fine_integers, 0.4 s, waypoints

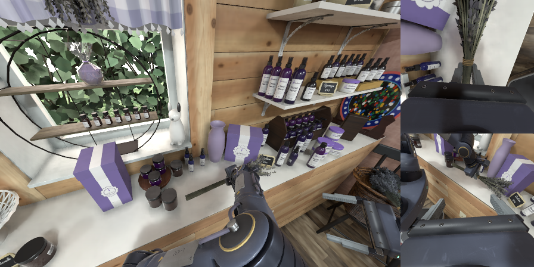R 404 -239 220, 18 88 -43, 96 -7 25, 110. L 534 76 77, 52 28 -81, -54 -62 -56, 20. Camera 68 45 647, 77 32 -55, 38 -92 0
40428,-23913,21950,-15380,-16735,-12290,11000,53430,7552,7737,-24063,9902,-5416,2020

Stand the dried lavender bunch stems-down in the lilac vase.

40403,-23919,21957,-15370,-16734,-12303,11000,54910,8263,23595,-24225,7156,-10047,0
